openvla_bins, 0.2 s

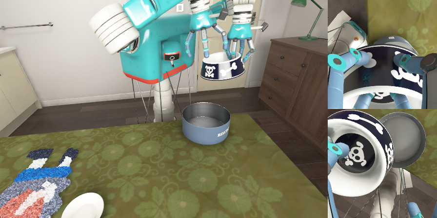R 151 -207 603, 28 82 50, -94 13 31, 106, tips 0 -60 123, 96 0 109, 0 60 123, -93 0 111. L 277 -190 656, 8 86 50, 77 27 -58, 26, tips 0 28 122, 30 0 123, 0 -11 123, -11 0 122. Camera 1235, -7 -85 -52

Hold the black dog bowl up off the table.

123 124 125 126 127 127 182 128 131 128 128 128 128 128 121 128 128 128 128 126 129 132 139 103 124 22 128 128 128 128 128 128 128 128 128 128 128 128
